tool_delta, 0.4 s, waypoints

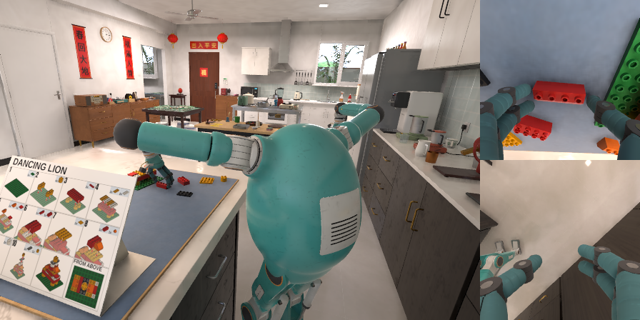R 607 382 1502, 1 100 -1, 88 -1 47, 45, tips 0 -32 146, 12 30 146, -12 31 147. L -342 468 1069, 20 95 23, -87 7 48, 68, tips 0 42 145, 12 -44 147, -12 -40 147. Base. Camera 502, 1 31 95, 100 -4 0

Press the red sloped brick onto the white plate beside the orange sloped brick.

R500500500500500500499t500500500i500500500m500500500 L492498480498512502508t500505501i500499500m500494500
